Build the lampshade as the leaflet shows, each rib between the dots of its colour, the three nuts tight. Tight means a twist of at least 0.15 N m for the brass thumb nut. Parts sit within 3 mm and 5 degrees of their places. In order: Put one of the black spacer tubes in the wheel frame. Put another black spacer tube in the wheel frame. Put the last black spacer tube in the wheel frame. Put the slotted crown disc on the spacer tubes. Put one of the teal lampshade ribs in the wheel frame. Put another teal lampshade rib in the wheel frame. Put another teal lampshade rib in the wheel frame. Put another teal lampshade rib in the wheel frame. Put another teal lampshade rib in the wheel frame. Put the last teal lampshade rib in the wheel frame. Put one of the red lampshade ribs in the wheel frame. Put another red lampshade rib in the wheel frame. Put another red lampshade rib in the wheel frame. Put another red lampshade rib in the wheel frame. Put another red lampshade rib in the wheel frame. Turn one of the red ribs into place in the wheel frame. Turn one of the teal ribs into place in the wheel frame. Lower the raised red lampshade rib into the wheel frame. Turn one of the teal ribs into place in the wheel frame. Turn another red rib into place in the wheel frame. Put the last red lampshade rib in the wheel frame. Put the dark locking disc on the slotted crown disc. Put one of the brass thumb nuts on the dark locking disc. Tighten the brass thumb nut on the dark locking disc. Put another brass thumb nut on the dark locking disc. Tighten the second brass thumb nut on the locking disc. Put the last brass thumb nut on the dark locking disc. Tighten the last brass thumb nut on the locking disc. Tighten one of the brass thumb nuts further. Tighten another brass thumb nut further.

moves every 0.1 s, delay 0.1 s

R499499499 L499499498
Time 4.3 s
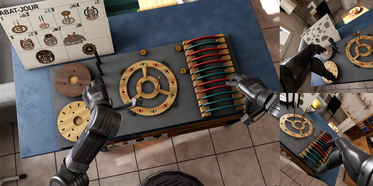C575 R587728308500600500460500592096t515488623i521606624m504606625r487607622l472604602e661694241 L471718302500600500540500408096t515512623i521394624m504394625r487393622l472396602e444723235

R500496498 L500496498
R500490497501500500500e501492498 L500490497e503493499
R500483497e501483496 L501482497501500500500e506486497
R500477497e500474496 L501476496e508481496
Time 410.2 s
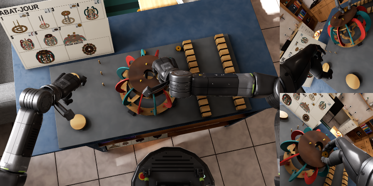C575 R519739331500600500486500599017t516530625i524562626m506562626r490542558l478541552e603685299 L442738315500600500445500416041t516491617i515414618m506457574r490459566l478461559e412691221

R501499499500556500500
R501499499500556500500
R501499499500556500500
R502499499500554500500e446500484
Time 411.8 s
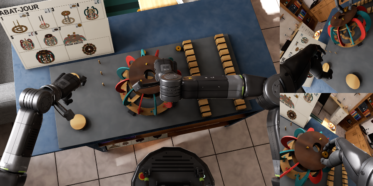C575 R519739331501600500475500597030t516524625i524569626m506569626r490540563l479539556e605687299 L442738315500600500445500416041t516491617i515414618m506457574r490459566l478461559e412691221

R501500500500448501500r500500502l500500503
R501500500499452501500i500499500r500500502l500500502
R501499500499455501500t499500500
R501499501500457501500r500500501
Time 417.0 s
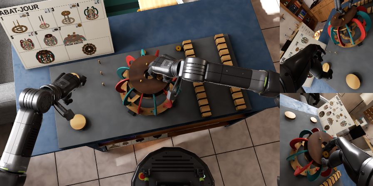C575 R519739331501600501409500541025t515528623i523571625m506566624r490540563l479540557e617691299 L442738315500600500445500416041t516491617i515414618m506457574r490459566l478461559e412690221

R501498499499477501500t500502500m500499500r500500497l500500498
R501499498500492501500r500500497l500500498
R501499497500498501500l500500498
Rr500501498l500501498
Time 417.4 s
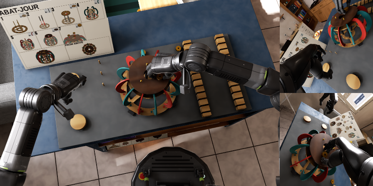C575 R519739331499600501402499522025t515528623i523571625m506565624r491540560l479540554e616694299 L442738315500600500445500416041t516491617i515414618m506457574r490459566l478461559e412690221

Rt500504499i501495499m500499500
R501499500m500498500l500501499
R501499500500504500500i500498500r499501499
R501499500500518499500t500503500
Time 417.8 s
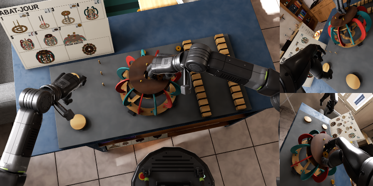C575 R520739331499600500403499523021t515529623i524566625m506564624r490541558l478541553e616694299 L442738315500600500445500416041t516491617i515414618m506457574r490459566l478461559e412690221

R501499499500533499500t500504500i500499500m500499500r499501499e501497500
R500499498500542500500i500499500m500499500e496507500
R500499499500547501500t501504499i500498500m500498500
R499499499501549501500t503505499
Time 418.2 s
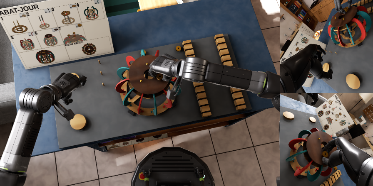C575 R520739331500600499429500571020t513529624i523564625m506564625r490542557l478541553e615694299 L442738315500600500445500416041t516491617i515414618m506457574r490459566l478461559e412690221

R500499499501549500500i500498500m500497499
R500498500501536500500
hold
R501499500500504500500t502506499
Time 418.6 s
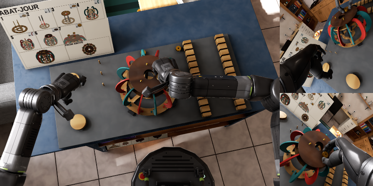C575 R519739331499600501471499596018t513529624i524563625m506563624r490542557l478541553e607693299 L442738315500600500445500416041t516491617i515414618m506457574r490459566l478461559e412690221

hold
Rm500498500
hold
Rt503506499
Rt503511497i499496499m500495498
R501500500t504516495i499494498m500493497r500501499l500500499
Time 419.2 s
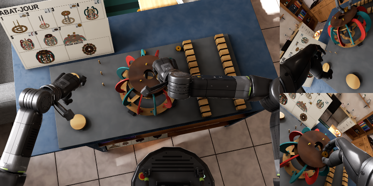C575 R519739331499600500472500596018t514530624i523563625m506562625r490542557l478541553e607693299 L442738315500600500445500416041t516491617i515414618m506457574r490459566l478461559e412690221

R501500500500502500500
R501501500500504500500t503516495i499494498m500493497r500501499l500501499
R500501500500511500500m499493498
R500501500500521500500
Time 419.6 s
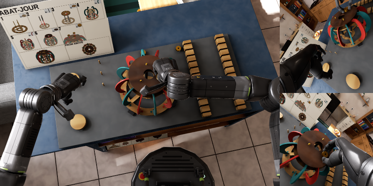C575 R519739331499600500479500598016t513531623i523562625m506561624r490543556l478542551e605693299 L442738315500600500445500416041t516491617i515414618m506457574r490459566l478461559e412690221

R501501500500527500500t504516496
R501501500500529500500e472499498
R501501500500529500500
R501502500500530499500e470497496
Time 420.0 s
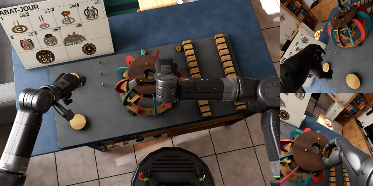C575 R519739331499600500518500598016t512531624i523562624m506561625r490543556l478542551e595693299 L442738315500600500445500416041t516491617i515414618m506457574r490459566l478461559e412690221

R501502500500530499500e468491495
R501502500500530500500t507516496m500492497r500500499
R501502500500530500500e471494492
R502502500500529500500e472493491
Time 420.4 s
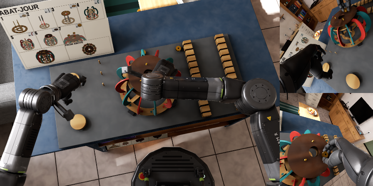C575 R519739331499600500557500582016t511531624i523562625m506562625r490543556l478542551e584690297 L442738315500600500445500416041t516491617i515414618m506457574r490459566l478461559e412691221

R502502500500529500500
R502502500500530500500e470501490
R501502500500522499500t508516495
hold
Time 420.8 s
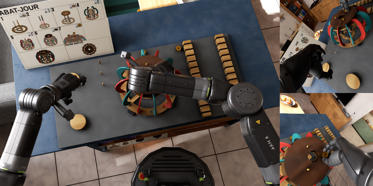C575 R519739331500600500583500556016t511531624i523562624m506562625r490543556l478542551e574689293 L442738315500600500445500416041t516491617i515414618m506457574r490459566l478461559e412691221

hold
R502502500t510516495m500491496
hold
hold
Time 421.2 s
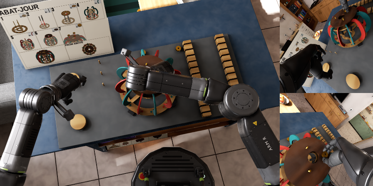C575 R519739331500600500584500554016t512531624i524562625m506562625r490543556l478542551e573689293 L442738315500600500445500416041t516491617i515414618m506457574r490459566l478461559e412691221

Rt509514496
Rt504506499i499498500m500496499
Rt500499500i500501500m500501500
R501502501t500499500
Rt500499500i500502500m500502500
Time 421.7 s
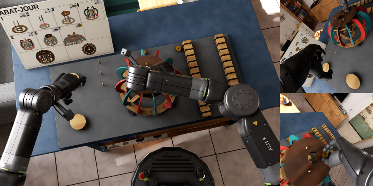C575 R519739331500600500584500554018t511530624i523563625m506563625r490543556l478542551e573689293 L442738315500600500445500416041t516491617i515414618m506457574r490459566l478461559e412691221

Rt501498500i500502500m500502500
Rt501496500i500504500m500504500
Rt503491500i500507500m500510500r500498504l501498503
Rt505490501m500511500r500499504l500499503
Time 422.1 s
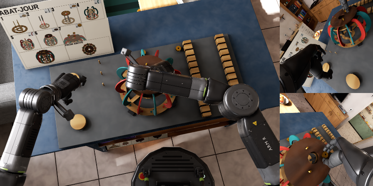C575 R519739331500600500584500554025t511527623i523568625m506567625r490542557l478541552e573689293 L442738315500600500445500416041t516491617i515414618m506457574r490459566l478461559e412691221

Rt506490501m500509500r500498507l500499504
R501498499t505492501m500506500 L501499500
R501488499t504493501m500501500r500500503e497491499
R506479500500497500500t501502500r500500503l501499504e506478501
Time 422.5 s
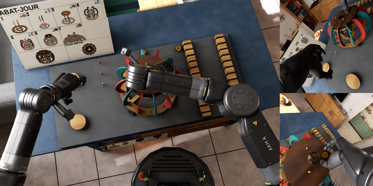C575 R519738331500600500584500554042t517517624i523572625m506577625r490540563l478540556e573688293 L442738315500600500445500416041t516491617i515414618m506457574r490459566l478461559e412691221

R518477501500487500500t499512499i500498500m500496500r500500501l501499502e527474508
R532483503500478501500t498504500i500501500r500500502l501499503e549480514
R543494505500471501500t499503500i500499500m500498500e564489515
R548502506500467500500t499497501i500502501r500500501e570494510
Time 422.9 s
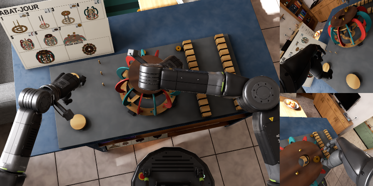C575 R530731333499600501566500575034t516524624i523571625m506573625r490540566l479539559e592679298 L442738315500600500445500416041t516491617i515414618m506457574r490459566l478461559e412691221

R548506505500466499500t499498500m500499500e573496503
R547504504500465500500i500501500
R546506503499466500500e573509491
R547506504500466500500e572512484
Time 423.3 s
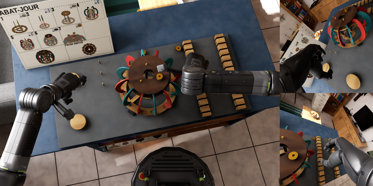C575 R550734335500600500522500598035t515522624i523572625m506572625r490540566l479539560e623680297 L442738315500600500445500416041t516491617i515414618m506457574r490459566l478461559e412690221

R548506505500466500500e570511477
R548504506500466500500e565507471
R548506505500466500500e559508467
R544505505500468500500
